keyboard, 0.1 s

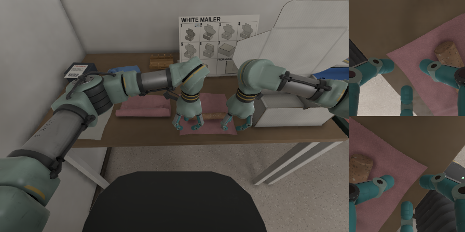R 227 491 364, -1 100 -1, 0 -1 -100, 39, tips 0 -28 146, 24 14 147, -24 14 147. L 49 490 365, 0 100 0, 0 0 100, 40, tips 0 28 146, 24 -14 147, -24 -14 146. Base. Head 0 50. Camera 537, 0 77 64, 100 0 0

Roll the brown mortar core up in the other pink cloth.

R> d1 f3 L> d1 f3 s1
